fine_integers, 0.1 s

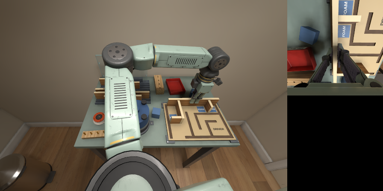R 547 -378 68, 1 0 -100, -97 23 -1, 11. Base. Head -14 49. Camera 232 -19 543, 64 -16 -75, -24 -97 0
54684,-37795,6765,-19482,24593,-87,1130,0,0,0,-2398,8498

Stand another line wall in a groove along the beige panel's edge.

54684,-37795,6565,-19455,24637,-30,13,-23,3,-1,-2387,8501
